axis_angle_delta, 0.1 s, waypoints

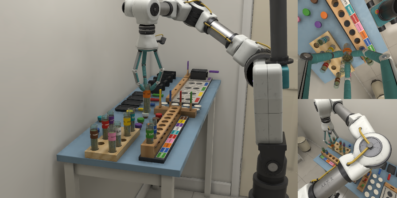R 474 -33 1085, 1 -1 -100, -45 89 -1, 22, tips 0 -18 198, 15 9 199, -14 9 198. Base. Camera 96 1334 1467, 25 -92 -29, -97 -26 0

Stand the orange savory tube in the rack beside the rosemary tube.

position: -4.2 2.0 -4.5; rotation: 0.42 0.65 -0.63 1.0; gripper: 0.7; thumb: 0.0 1.2 -0.4; index: -1.8 -1.0 -0.7; middle: 1.8 -1.1 -0.7
base: 0.0 0.0 0.0
